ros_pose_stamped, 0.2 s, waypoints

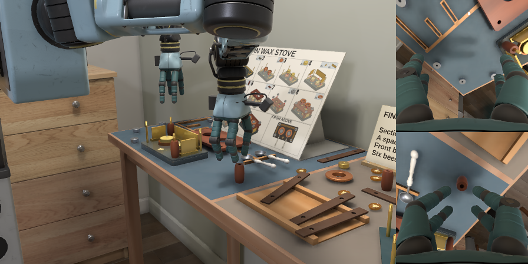R 381 -226 888, 0 0 -100, -88 -48 0, 31, tips 19 -24 131, 19 24 131, -19 24 131, -19 -24 131. L 464 208 943, 0 0 -100, -63 -78 0, 112, tips 19 66 131, 19 -66 131, -19 -66 131, -19 66 131. Base. Camera -125 -928 1179, 49 83 -27, 85 -52 -3
right_pose: {position: {x: 0.3809, y: -0.2257, z: 0.8878}, orientation: {x: -0.860, y: 0.511, z: 0.000, w: 0.002}}
right_gripper: {position: 0.0314}
right_thumb: {thumb_x: 0.0189, thumb_y: -0.0239, thumb_z: 0.1312}
right_index: {index_x: 0.0186, index_y: 0.0237, index_z: 0.1312}
right_middle: {middle_x: -0.0186, middle_y: 0.0237, middle_z: 0.1314}
right_ring: {ring_x: -0.0186, ring_y: -0.0238, ring_z: 0.1310}
left_pose: {position: {x: 0.4640, y: 0.2079, z: 0.9433}, orientation: {x: -0.943, y: 0.334, z: 0.001, w: 0.002}}
left_gripper: {position: 0.1117}
left_thumb: {thumb_x: 0.0185, thumb_y: 0.0661, thumb_z: 0.1309}
left_index: {index_x: 0.0186, index_y: -0.0664, index_z: 0.1312}
left_middle: {middle_x: -0.0186, middle_y: -0.0662, middle_z: 0.1309}
left_ring: {ring_x: -0.0186, ring_y: 0.0659, ring_z: 0.1312}
base: {forward: 0.0000, left: 0.0000, turn_left: 0.000}

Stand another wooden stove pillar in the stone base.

right_pose: {position: {x: 0.3811, y: -0.2251, z: 0.8723}, orientation: {x: -0.860, y: 0.511, z: 0.002, w: -0.003}}
right_thumb: {thumb_x: 0.0189, thumb_y: -0.0238, thumb_z: 0.1316}
right_index: {index_x: 0.0186, index_y: 0.0238, index_z: 0.1312}
right_middle: {middle_x: -0.0186, middle_y: 0.0229, middle_z: 0.1317}
right_ring: {ring_x: -0.0186, ring_y: -0.0235, ring_z: 0.1313}
left_pose: {position: {x: 0.4641, y: 0.2080, z: 0.9432}, orientation: {x: -0.943, y: 0.334, z: 0.001, w: 0.002}}
left_thumb: {thumb_x: 0.0185, thumb_y: 0.0655, thumb_z: 0.1310}
left_index: {index_x: 0.0186, index_y: -0.0657, index_z: 0.1314}
left_middle: {middle_x: -0.0186, middle_y: -0.0655, middle_z: 0.1311}
left_ring: {ring_x: -0.0186, ring_y: 0.0658, ring_z: 0.1314}
base: {forward: 0.0001, left: 0.0000, turn_left: 0.000}
